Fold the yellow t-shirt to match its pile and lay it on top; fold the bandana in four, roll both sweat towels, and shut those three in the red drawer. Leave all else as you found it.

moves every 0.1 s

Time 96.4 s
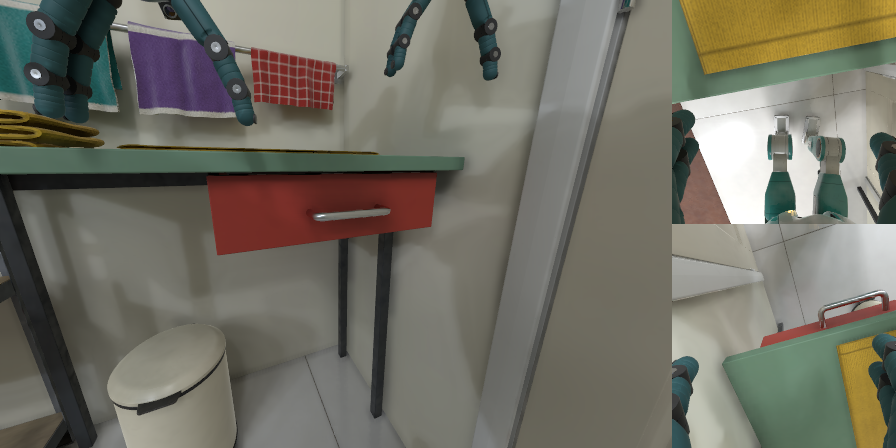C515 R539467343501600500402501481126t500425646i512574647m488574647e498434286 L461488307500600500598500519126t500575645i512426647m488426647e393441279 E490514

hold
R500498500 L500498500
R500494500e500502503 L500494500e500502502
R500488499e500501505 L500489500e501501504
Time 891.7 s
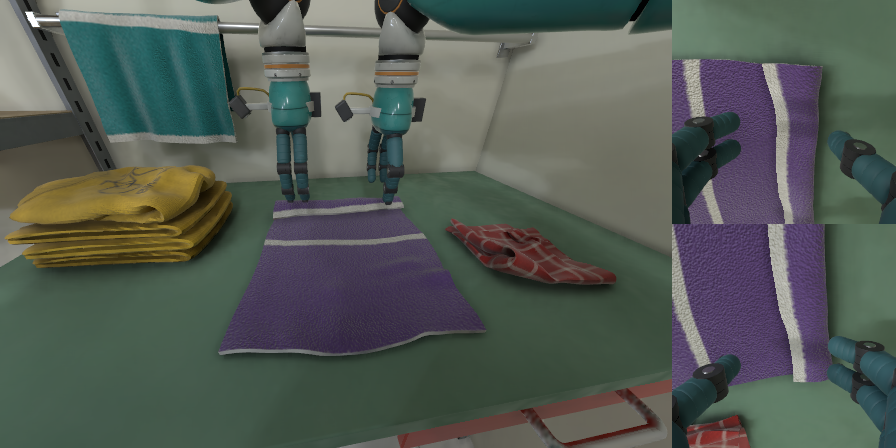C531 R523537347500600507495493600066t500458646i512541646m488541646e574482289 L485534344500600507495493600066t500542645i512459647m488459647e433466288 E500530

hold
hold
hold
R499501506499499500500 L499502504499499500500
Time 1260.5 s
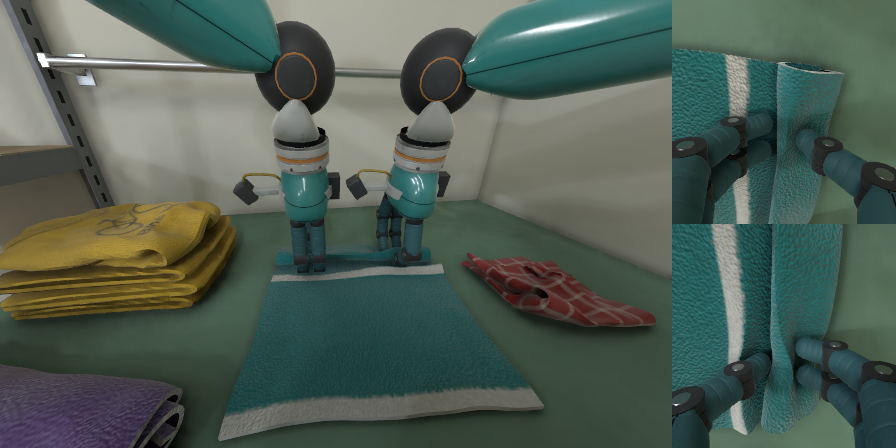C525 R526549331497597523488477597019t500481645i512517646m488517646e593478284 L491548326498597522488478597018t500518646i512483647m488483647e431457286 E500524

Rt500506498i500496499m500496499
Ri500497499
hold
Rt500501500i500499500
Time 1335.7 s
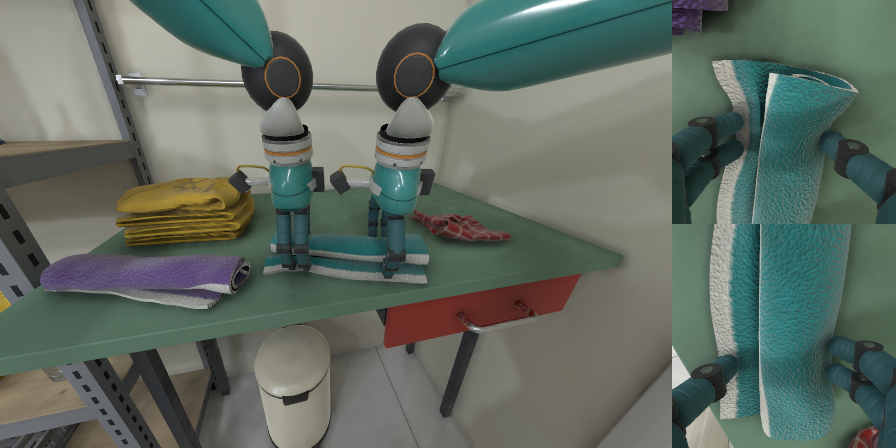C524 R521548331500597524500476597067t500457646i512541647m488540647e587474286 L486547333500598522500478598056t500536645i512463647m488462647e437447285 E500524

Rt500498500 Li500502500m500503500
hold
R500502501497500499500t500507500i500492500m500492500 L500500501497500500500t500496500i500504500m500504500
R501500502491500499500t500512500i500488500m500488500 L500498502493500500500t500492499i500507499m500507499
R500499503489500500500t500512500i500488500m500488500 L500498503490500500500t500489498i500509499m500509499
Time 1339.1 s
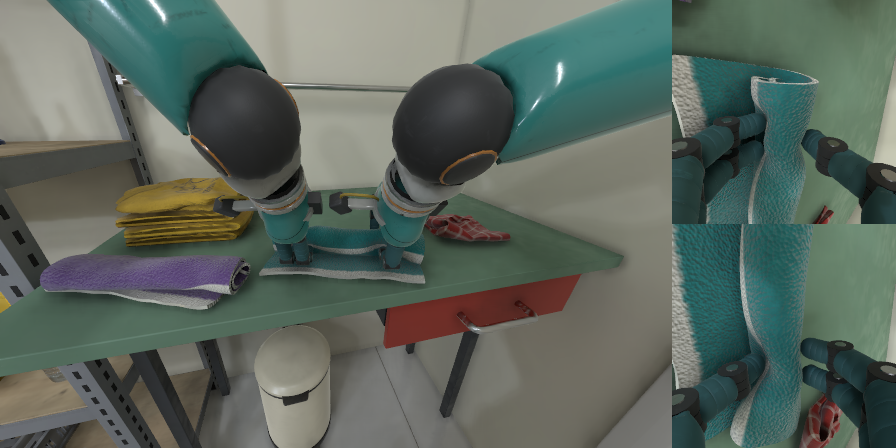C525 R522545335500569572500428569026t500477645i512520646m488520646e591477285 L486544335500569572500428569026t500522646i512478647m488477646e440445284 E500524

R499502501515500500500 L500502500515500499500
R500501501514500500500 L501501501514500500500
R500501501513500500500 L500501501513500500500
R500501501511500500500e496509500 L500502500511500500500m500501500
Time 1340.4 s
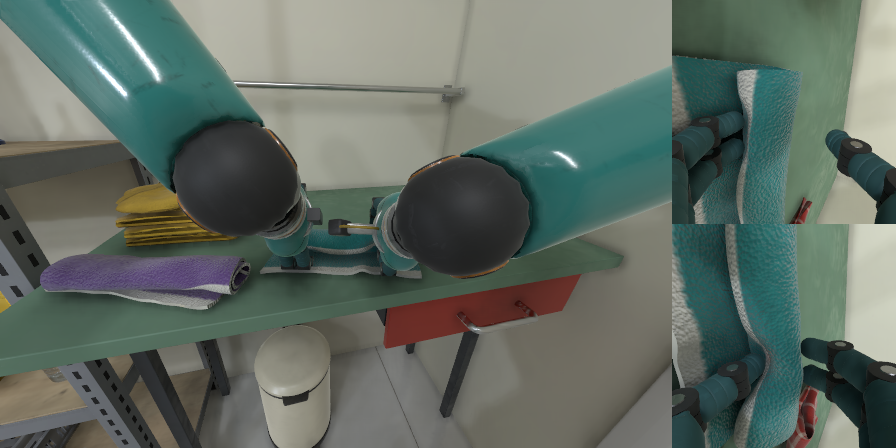C525 R521545336500550587500413550026t500477645i512520646m488520646e589484284 L486541337500556583500417556070t500546647i512459648m488458648e442451286 E500524

L500498499491500500500i500481498m500481498
L500500497490500500500i500484498m500484498
L500501496490500501500i500485497m500485497e500486496
L500501496490500501500i500486497m500486497e501487496
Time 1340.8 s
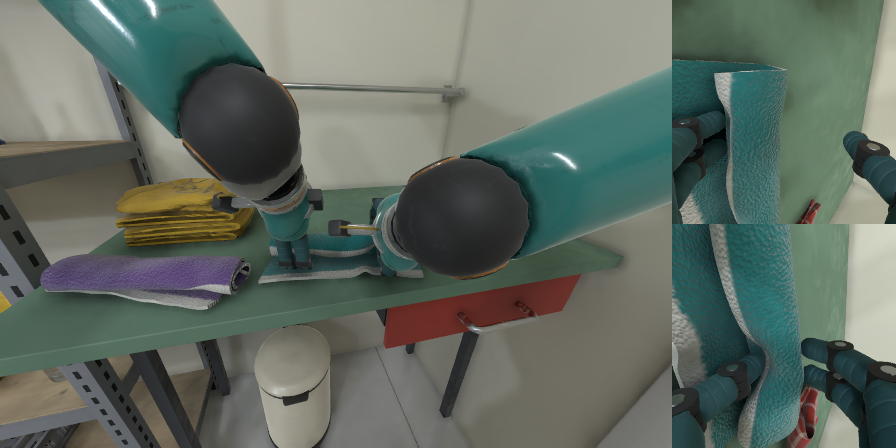C525 R521545336500550587500413550026t500477645i512520646m488520646e589485284 L486540336500567574500426567090t500554646i512447646m488447646e440445284 E500524

L499500496490500500500i500488498m500488498e499488496
L499500496490500500500
L499499498489500501500
L499499500488500501500i500496500m500496500
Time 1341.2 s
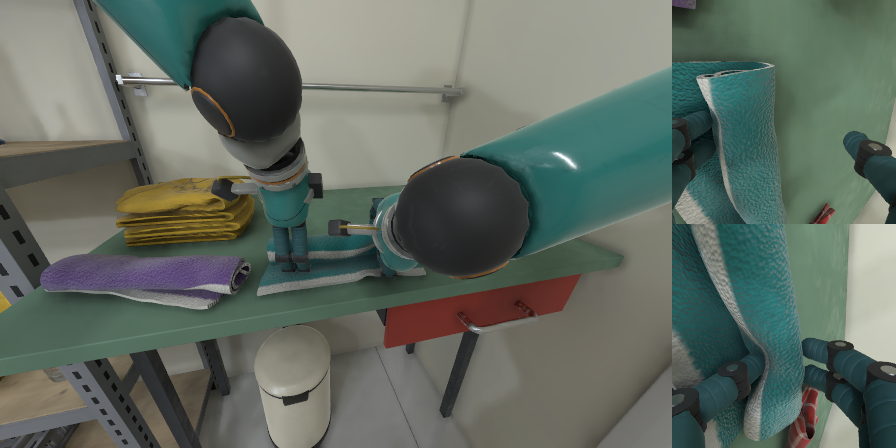C525 R521545336500550586500414550026t500477645i512520646m488520646e589484284 L486540334499578563500437578099t500555646i512439645m488439645e440439282 E500524

L500497502488501500500i500499500m500498500
L500496503488501500500i500505501m500503501e496495498
L500496504487500500500i500508501m500507501e492501500
L500498505486500500500i500507501m500507501e493506502
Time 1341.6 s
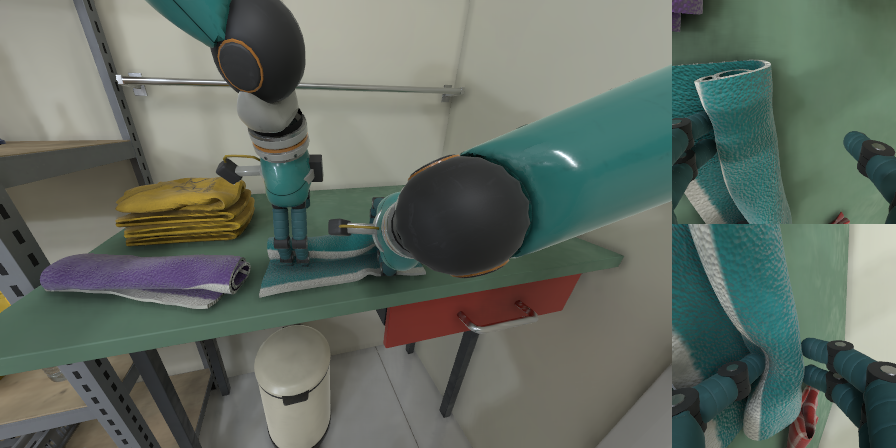C525 R521545336500550587500413550026t500477645i512520646m488520646e589484285 L486539335500589546500454589095t500555646i512443646m488442646e439437281 E500524

L500498506486500500500m500505501
L500500506486500501500
L500502506486500501500
L500503506486500500500
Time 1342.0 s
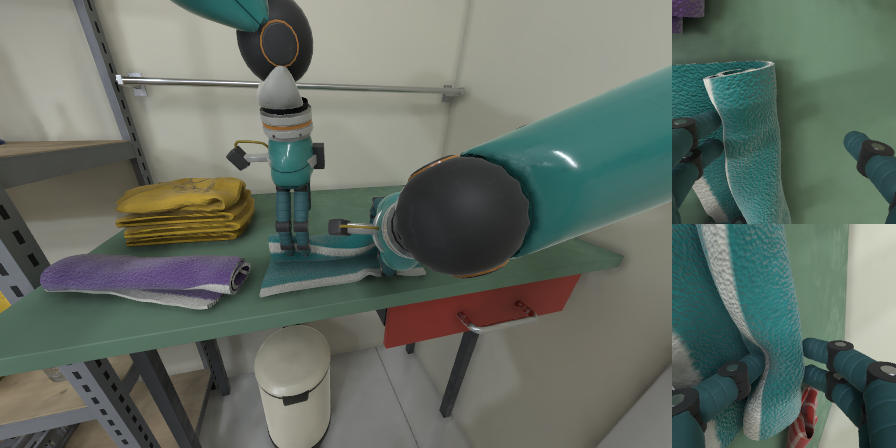C525 R521545336500550587500413550026t500477645i512520646m488520646e589484284 L486539337499596527500473596092t500555646i512445646m488445647e437442283 E500524

L500504506487500500500
L500505505487500500500
L499506503487500500500
L499507503487500500500
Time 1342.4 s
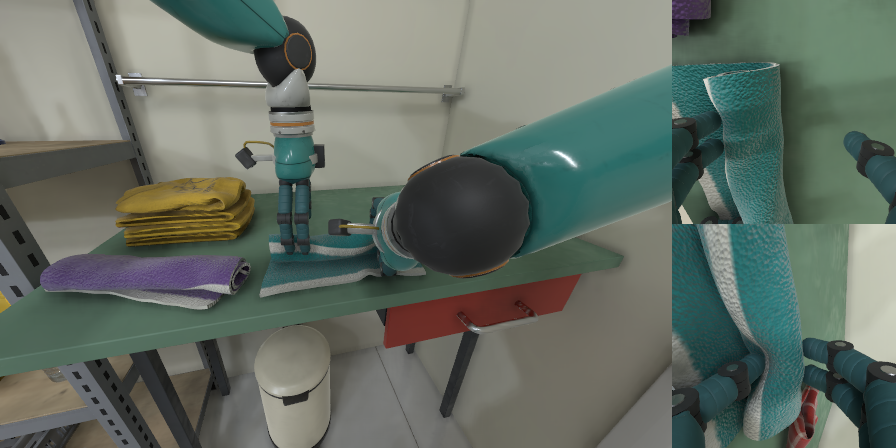C525 R521545336500550586500414550026t500477645i512520646m488520646e589484284 L486541338500600507500493600092t500555646i512446646m488446647e438452286 E500524

L500508503487500501500
L500510502486500501500
L500509502487500500500
L499508502489500500500
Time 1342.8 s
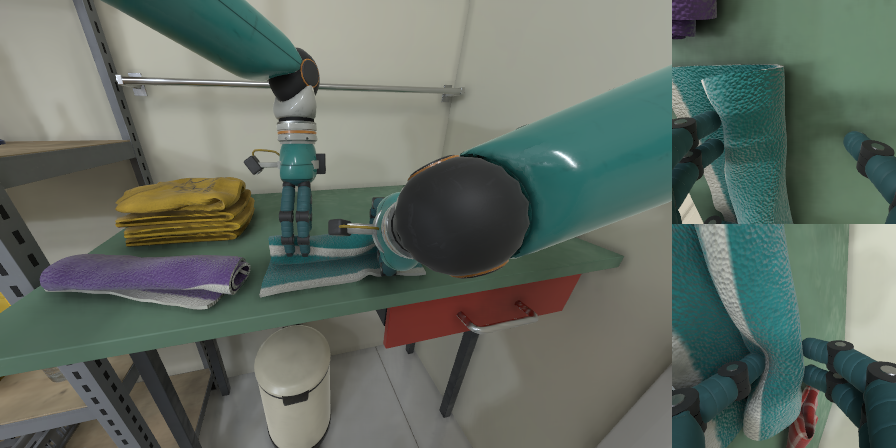C525 R521545336500550586500414550026t500477645i512520646m488520646e589484284 L486545339500599486500514599092t500555646i512446646m488446647e445464288 E500524

L499506501491500500500
L500505500493500500500
L500503500
hold
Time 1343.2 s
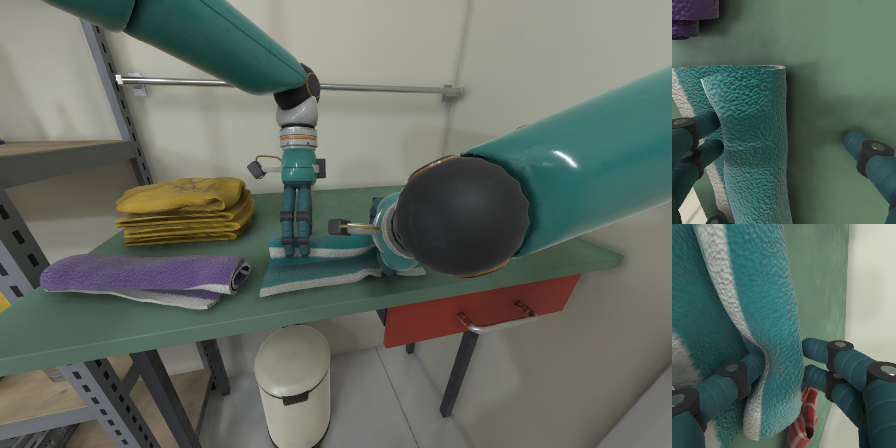C525 R521545336500550587500413550026t500477645i512520646m488520646e589484284 L486546339501598478500522598092t500555646i512446646m488446647e452472288 E500524

hold
hold
L500500498t500499500i500505500m500504500
L500499496t500491500i500513500m500512500
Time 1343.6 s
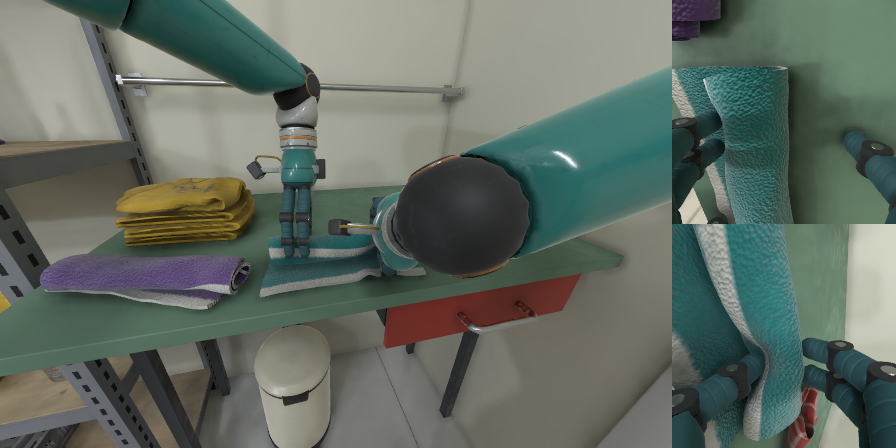C525 R521545336500550587500413550026t500477645i512520646m488520646e589484284 L486546338500598479500521598089t500554646i512448646m488448647e452471288 E500524

L500499496i500513501
L500499496t500491500i500513501m500512500
L500500497t500494500i500512500m500512500e499494501
L500500497t500495500i500512500m500512500
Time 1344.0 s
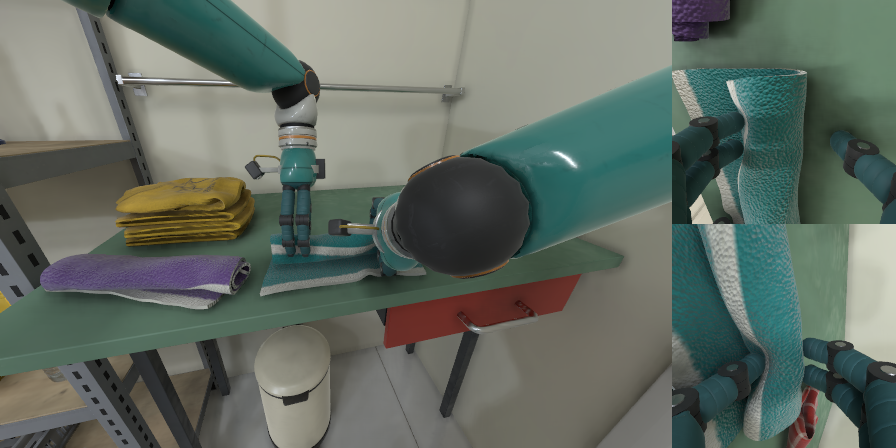C525 R521545336500550586500414550026t500477645i512520646m488520646e589484284 L486546337500598479500521598063t500544646i512464647m488463647e450469288 E500524

L500500497t500494500i500512500m500512500
L500499497t500489500i500505500m500505500
L500499498t500488500i500504500m500505500
L500500497t500495500m500501500
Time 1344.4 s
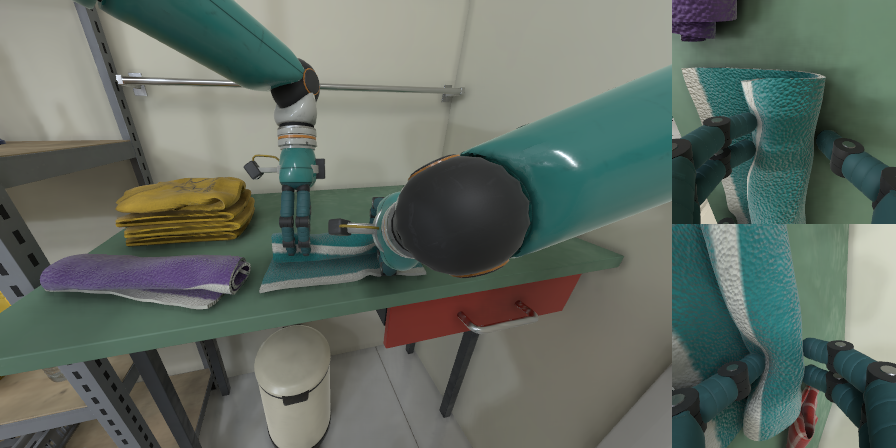C525 R521545336500550587500413550026t500477645i512520646m488520646e589484284 L486546336500598479500521598043t500532646i512472647m488471647e448467288 E500524

L500500497t500497499i500507499m500507499
L500500498t500493498i500511498m500510498
L500500498t500490497i500512497m500512497
L500500498i500509498m500509498
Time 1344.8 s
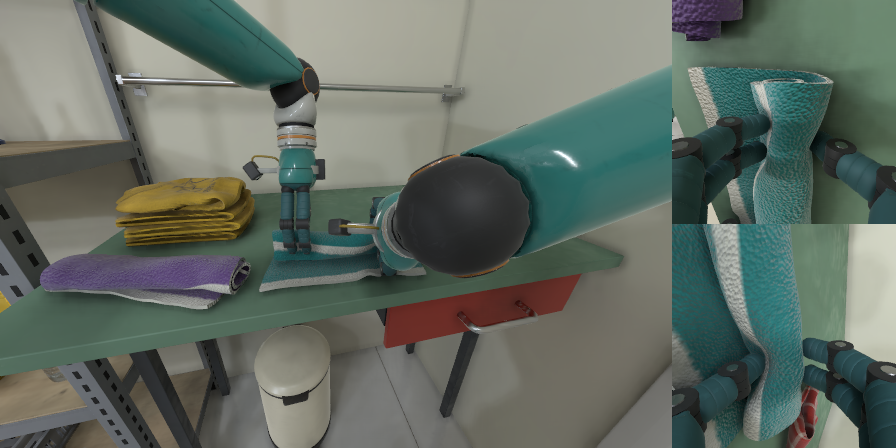C525 R521545336500550587500413550026t500477645i512520646m488520646e589484284 L486546334500598479500521598026t500525644i512483645m488481645e447466288 E500524

L500500498t500496500m500505500
L500500498t500500501i500502501m500502501
Lm500501501
L500500499t500501501
hold
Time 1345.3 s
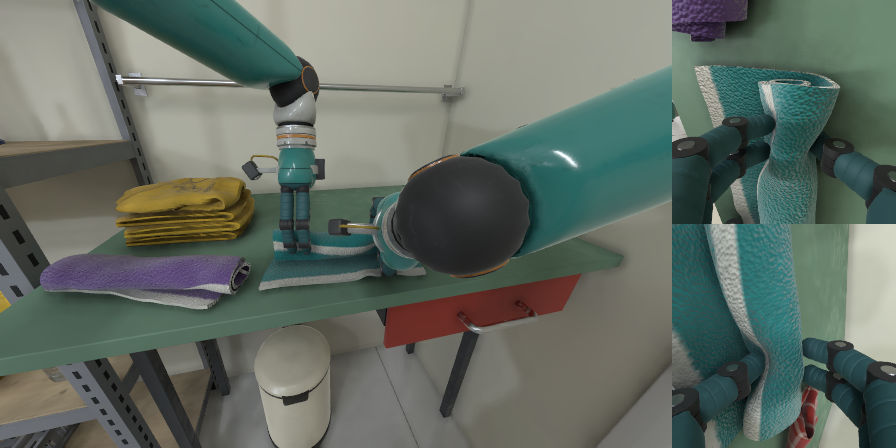C525 R521545336500550587500413550026t500477645i512520646m488520646e589484284 L486546334500598479500521598024t500525645i512485646m488483646e446465288 E500524

hold
hold
hold
Lt500501500i500500501
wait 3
L500500500504500500500
R500500500499500500500 L501499500509500500500
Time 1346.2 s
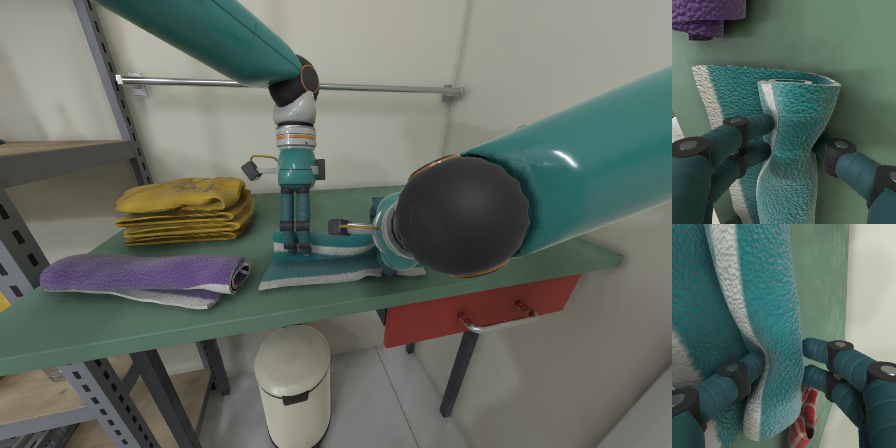C525 R521545336500550586500414550026t500477645i512520646m488520646e589484284 L486546334500598483500517598026t500527645i512485647m488483646e445464288 E500524

R500499500498500500500 L500497500512500500500
R500499500498500500500 L500497500514500500500m500500501
R500500500498500500500 L500498500515500500500
R500500500498500500500 L501498500515500500500e492476495
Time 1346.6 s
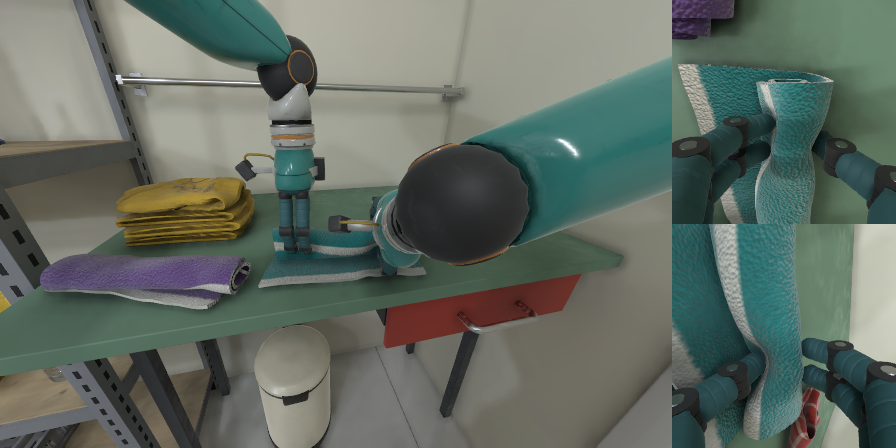C525 R522545336500553585500415553026t500477645i512520646m488520646e590484284 L486545334499600504500496600026t500527645i512485647m488482647e438455286 E500524

R500500501498500500500 L501498500516500499500
R500500501498500500500 L500498500516500499500t500499500
R500500500498500500500 L500499499516500500500
R500500500498500500500 L501500499517500500500
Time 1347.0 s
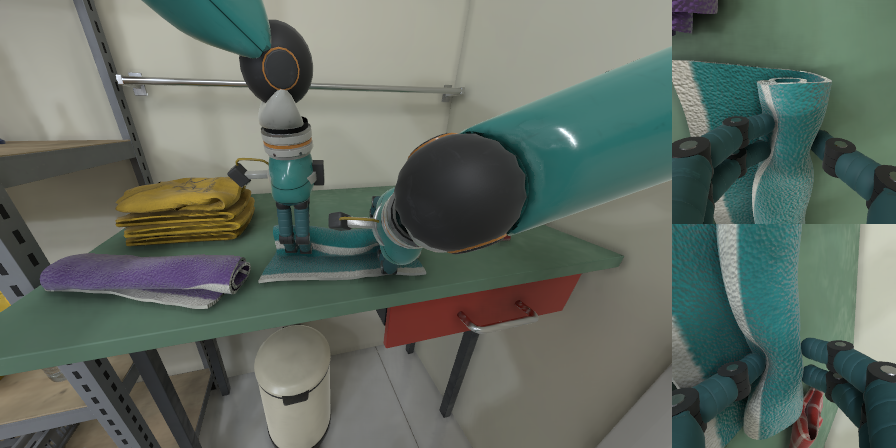C525 R522545336500556583500417556026t500477645i512520646m488520646e590483285 L486545335499596529500471596026t500527645i512485647m488482647e438445284 E500524

R500500500498500500500 L501500499517500500500
R500500500498500500500 L500500499517500500500e505491497
R500500500498500500500 L500500499517500500500
R500501501498500500500 L500501500516500499500
